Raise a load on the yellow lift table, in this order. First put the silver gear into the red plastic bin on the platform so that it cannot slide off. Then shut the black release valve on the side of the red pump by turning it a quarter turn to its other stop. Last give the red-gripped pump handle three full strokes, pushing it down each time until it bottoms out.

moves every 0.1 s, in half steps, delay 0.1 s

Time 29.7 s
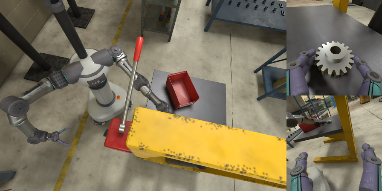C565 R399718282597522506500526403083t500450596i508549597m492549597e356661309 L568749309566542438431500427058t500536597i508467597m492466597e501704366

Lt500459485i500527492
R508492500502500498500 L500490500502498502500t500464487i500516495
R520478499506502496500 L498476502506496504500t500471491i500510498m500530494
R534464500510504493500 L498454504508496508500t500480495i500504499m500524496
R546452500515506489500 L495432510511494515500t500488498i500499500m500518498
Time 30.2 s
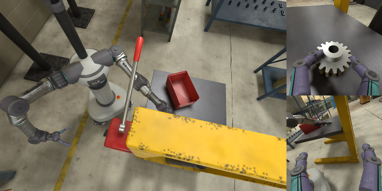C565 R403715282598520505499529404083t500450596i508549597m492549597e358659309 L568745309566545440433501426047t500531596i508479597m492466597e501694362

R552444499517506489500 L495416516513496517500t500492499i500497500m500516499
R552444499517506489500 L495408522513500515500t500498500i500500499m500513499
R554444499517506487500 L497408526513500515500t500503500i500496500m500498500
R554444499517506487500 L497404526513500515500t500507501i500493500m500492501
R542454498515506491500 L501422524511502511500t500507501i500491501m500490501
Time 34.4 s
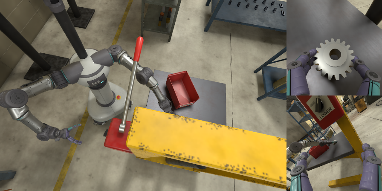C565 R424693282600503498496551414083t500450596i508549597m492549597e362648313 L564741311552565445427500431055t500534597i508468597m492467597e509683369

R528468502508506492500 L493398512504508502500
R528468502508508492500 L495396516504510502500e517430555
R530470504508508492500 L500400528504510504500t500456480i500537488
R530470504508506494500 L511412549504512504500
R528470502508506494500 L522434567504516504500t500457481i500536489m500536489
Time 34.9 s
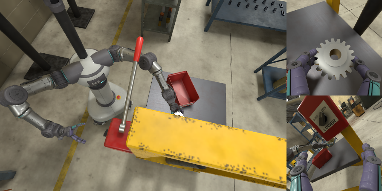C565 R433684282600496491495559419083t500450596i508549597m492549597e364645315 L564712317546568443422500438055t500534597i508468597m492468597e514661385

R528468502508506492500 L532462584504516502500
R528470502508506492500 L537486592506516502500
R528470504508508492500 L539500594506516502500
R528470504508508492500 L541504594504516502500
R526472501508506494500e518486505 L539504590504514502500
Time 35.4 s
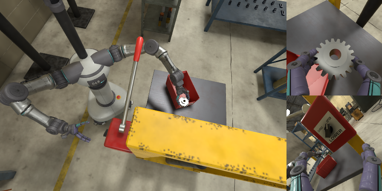C565 R441675283598491484494566425083t500450596i508549597m492549597e366642316 L573706341535572440413500450055t500534596i508468597m492468597e520666408

R522476501508504494500 L536506584504512502500
R518482501506504494500 L528504568504510502500
R512488501 L519502547502508500500
L509500523
L502498506500502500500
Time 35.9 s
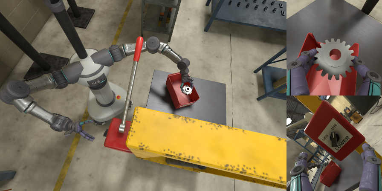C565 R446670283597488480494570429083t500450596i508549597m492549597e369641317 L580708358528574439409500458055t500534596i508468597m492468597e521671414

hold
hold
hold
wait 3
Rt500502500i500498500m500498500 L502524496500496500500
Rt500506500i500494500m500494500 L508554492500492500500
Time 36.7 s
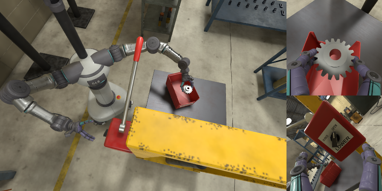C565 R446670283597488480494570429083t500450596i508549597m492549597e369640317 L580708359527574439409500459055t500534596i508468597m492468597e521671414

Rt500509500i500491500m500491500 L512580493500490500500
Rt500511500i500490500m500490500 L512596495500492500500
Rt500510500i500489500m500489500 L508604494500494500500
Rt500508500i500490500m500490500 L504602498
Rt500506500i500496500m500496500 L500586502
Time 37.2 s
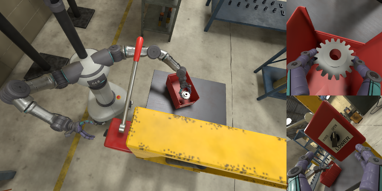C565 R446670283597488480494570429064t500462596i508537597m492537597e369640317 L583731357531574441412500453055t500534596i508468597m492468597e523681407

Rt500505500i500496500m500496500 L500568502
Rt500505501i500492500m500492500 L500546500
Rt500495500i500500499m500500499 L500526500
Rt500497500i500500499m500500499 L500510500
Rt500501499i500502500m500502500
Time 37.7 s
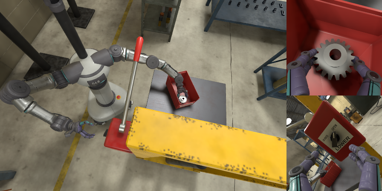C565 R446670283597488480494570429048t500468597i508528597m492528597e369640317 L583748357532574441412500453055t500534596i508468597m492468597e521695400

hold
hold
R506498498i500498500m500498500 Lt500465490i500528494m500528494
R514498499t500504500i500495500m500495500 Lt500487500i500510500m500510500
R520498497t500507500i500491500m500491500 L500496500t500501500i500500501m500499500
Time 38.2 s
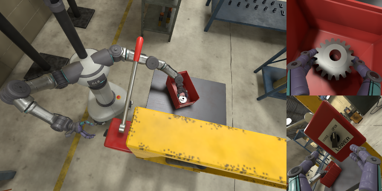C565 R447670283597488480494570429049t500469596i508530597m492530597e370640317 L583748357532574441412500453055t500534596i508468597m492467597e521695400

R522496495t500510500i500495500m500495500 L500492500i500499500
R524496495t500504500i500495500m500495500 L500486500
R524498495t500505500i500496500m500496500 L500480502t500501500i500499500m500499500
R526498495t500509498i500491499m500491499 L500464502t500502500i500497500m500498500
R526496493t500501500i500499500m500499500 L498446500t500506500i500493500m500494500
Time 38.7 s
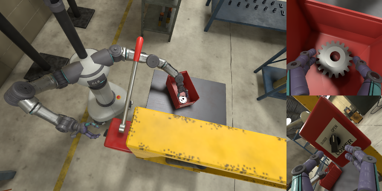C565 R454670282597488480494570429032t500478596i508522597m492522597e375640315 L583744357532574441412500453059t500536596i508466597m492465597e522692401

R524496495t500500501i500499500m500499500 L498428500t500508500i500491500m500491500
R524496495t500497501 L500418502m500493500e502450528
R524498495t500499500 L498414506t500503500e500456532
R524498495 L495414510
R520496495 L491416516
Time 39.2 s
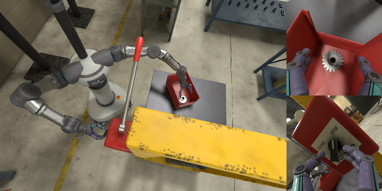C565 R461669280597488480494570429029t500479596i508519597m492519597e381641314 L583724358532574441412500453076t500544596i508457597m492457597e522679409

R516498497 L487420521
R512498499 L489432521
R506498498 L491448516
L496470508
hold
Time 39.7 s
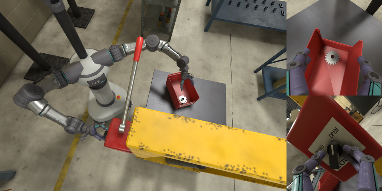C565 R464668280597488480494570429029t500479596i508519597m492519597e385641313 L580706362532574441412500453076t500544596i508456597m492457597e520671418

R500500500
hold
Rt500502500i500498500m500498500
Rt500505500i500495500m500495500
Ri500495500m500495500
Rt500505500i500495500m500495500
Rt500505500i500495500m500495500
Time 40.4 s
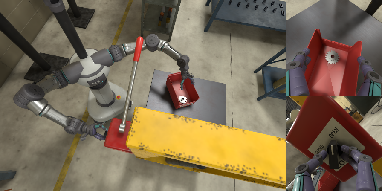C565 R464669279597488480494570429021t500484596i508515597m492515597e385641313 L580706362532574441412500453076t500544596i508456597m492457597e520670418

Rt500505500i500495500m500495500
Rt500505500i500495500m500495500
Rt500505500i500495500m500495500
Rt500511495i500491496m500491496
Rt500524484i500481489m500480489
R500498500496502500500t500529476i500477485m500475484
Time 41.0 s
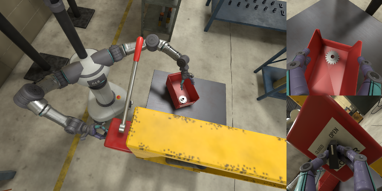C565 R464669279597488480494570429007t500490596i508508596m492509597e385641313 L580706362532574441412500453076t500544596i508456597m492457597e520670418

R500500500474504505500t500526481i500480488m500478487
R500500502447506511500i500479488
R498500502423510518500t500526481m500478488
R498500500407512521500t500526480i500478487m500477487
R498500500399512523500
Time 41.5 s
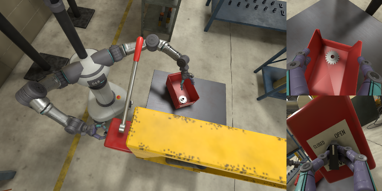C565 R465668280597488480484531406006t500491595i508508596m492509596e388639315 L580706362532574441412500453076t500544596i508456597m492457597e520670418

R498500500397512522500e539486522
R498500500401514521500
R498500500407512519500t500525482
R498500500423510516500
R498500500441508513500
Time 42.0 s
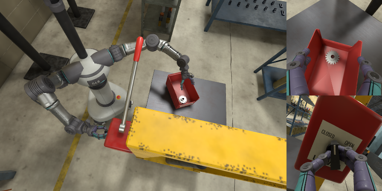C565 R465669280597488480477442422006t500492595i508509596m492509597e397636321 L580706362532574441412500453076t500544596i508456597m492457597e520670418

R498498500468504506500
hold
R498500500498500500500
hold
Rt500524483m500477486
Rt500519489i500482491m500482491
R490500501t500507497i500494498m500493498
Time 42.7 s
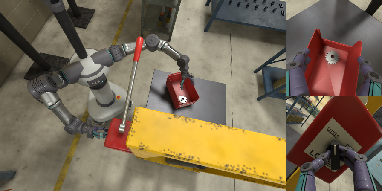C565 R465669280597488480478426436006t500492595i508509596m492509597e400636322 L580706362532574441412500453076t500544596i508456597m492457597e520670418

R480502503t500499500i500501500m500501500
R462504508
R449506511t500500499i500500499m500500499
R468508508t500499499i500500499m500500499
R496506502t500494501i500505500m500505500
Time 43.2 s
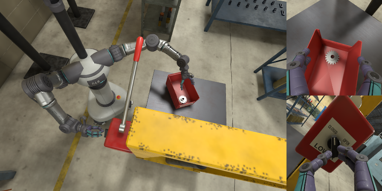C565 R457670281597488480477426436008t500491595i508510596m492510597e395635322 L580706362532574441412500453076t500544596i508456597m492457597e520670418

R518504495t500490501i500509500m500509500
R528500494t500487501i500512500m500511500
R520500497t500488501i500512500m500511500
R508500498
hold
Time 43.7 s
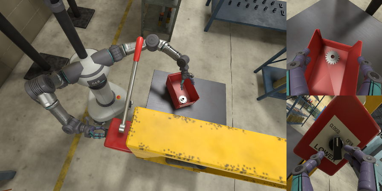C565 R461671280597488480478426436034t500477596i508522597m492522597e397636321 L580706363532574441412500453076t500544596i508456597m492457597e520670418

hold
L498498500
L494496494502504498500
L481488477506518492500
L462478454511538487500
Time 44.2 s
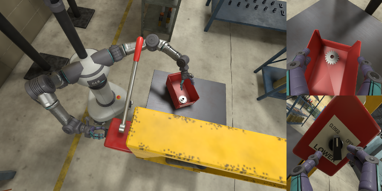C565 R461670280597488480478426436039t500474596i508525596m492525597e398636321 L579705361531575441411501455076t500544596i508456597m492457597e520670418

L439468435515558479500
L414462419522576471500
L391456412524592463500
L370458415528608457500
L352460424531624452500
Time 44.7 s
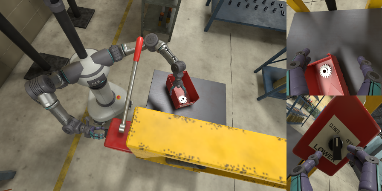C565 R461670280597488480478426436039t500474596i508525596m492525597e398636321 L557696341510581442407529524076t500544596i508456597m492457597e519663411

L337466439533634448500e473444448
L330478461535642448500e463440448
L335488485539646448500
L345498508543648450500
L362504527544644456500e450454455
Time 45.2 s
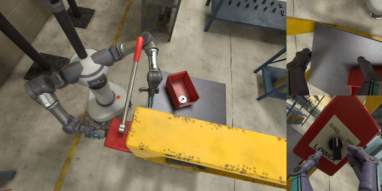C565 R461670280597488480478426436039t500474596i508525596m492525597e398636321 L512690330496596474518526595076t500544596i508456597m492457597e511648398

L384510542548636463500e446456461
L407512551552626467500e446462465
L427512552552612473500e450470469
L445510551549596479500e453476473
L462506544545578482500e459482480
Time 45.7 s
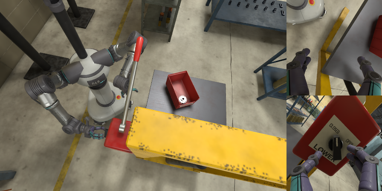C565 R461670280597488480478426436039t500474596i508525596m492525597e398636321 L486693343521597514596476515076t500544596i508456597m492457597e497637387

L476504535537558486500e469488484
L485502525527538491500e479492489
L493500514514520495500
L498500506506508498500
hold
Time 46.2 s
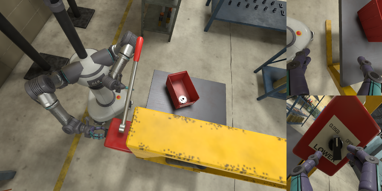C565 R461670280597488480478426436039t500474596i508525596m492525597e398636321 L481693350539588526590469470076t500544596i508456597m492457597e489634384

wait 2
R500498502 L500498500
R500492502 L500492500
R500486500e506486504 L500486500e498486500
R500480500e506476500 L500480500e498476498
R500474500e502472498 L500474500e500470498
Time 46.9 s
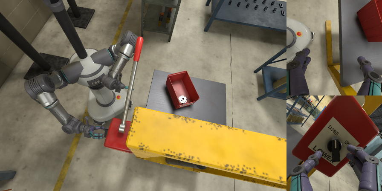C565 R461669280597488480478426436039t500474596i508525596m492525597e398634322 L481692350539588527590470469076t500544596i508456597m492457597e489633384

R500468500e500466500 L500468500e500468498
R500460500e500460500 L500460500e500462500
R500454500e498456502 L500454500e500458500
R498450500e498454504 L500450500e500456502
R498448500e498454506 L500448500e498456504
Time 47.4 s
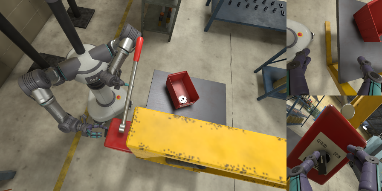C565 R461659280597488480478426436043t500471596i508525596m492525597e398625322 L481682350539588527590470469076t500544596i508456597m492457597e489623384

R500454500e498458504 L500454500e498458502
R500460500e500460500 L500460502e500460500
R500458500e500458500 L500460500e500460500
R500458502e500458502 L500458500e500460500
R500462502e500460500 L500460500e500460500
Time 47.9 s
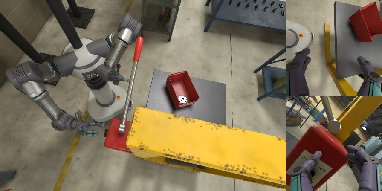C565 R461647280597488480478426436040t500474596i508525596m492525597e398613323 L481670350539588527590470469076t500544596i508456597m492457597e489611384

R500460500e500460500 L500460500e500460500
R500460500e500460500 L500460500e500460498
R500458500e500458500 L498458502e500460500
R500460500e500460500 L498460502e500460500
R500460500e500460500 L500462500e500460500
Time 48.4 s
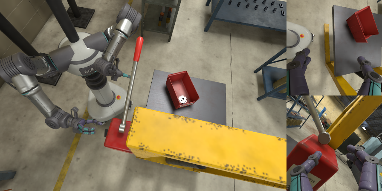C565 R461636280597488480478426436040t500474596i508525596m492525597e398602323 L481658350539588527590470469076t500544596i508456597m492457597e489600384

R500462500e500460500 L500462500e500460498
R500458500e500458500 L500458500e500458500
R500458500e500458500 L500456500e500458500
R500458500e500458500 L500458500e500458500
R500456500e498458502 L500458500e500458500
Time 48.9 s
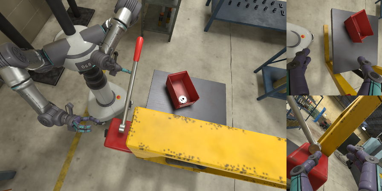C565 R461624280597488480478426436040t500474596i508525596m492525597e398591323 L481647350539588527590470469076t500544596i508456597m492457597e489589384

R500458502e498458502 L500458500e500460500
R500460502e500460500 L500458502e500460500
R500460500e500460500 L500460502e500460500
R500460500e500460500 L500462500e500460498
R500458500e500458500 L500458500e500460500
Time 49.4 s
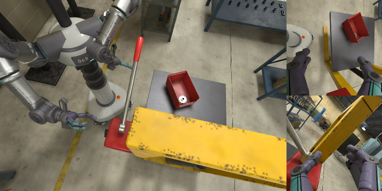C565 R461613280597488480478426436040t500474596i508525596m492525597e398579323 L481636350539588527590470469076t500544596i508456597m492457597e489578385

R500460500e500458500 L500458500e500460500
R500458500e500458502 L500458500e500460500
R500460500e500460500 L500460500e500460500
R500460500e500458500 L500460500e500460500
R498458502e500458500 L500458500e500458500
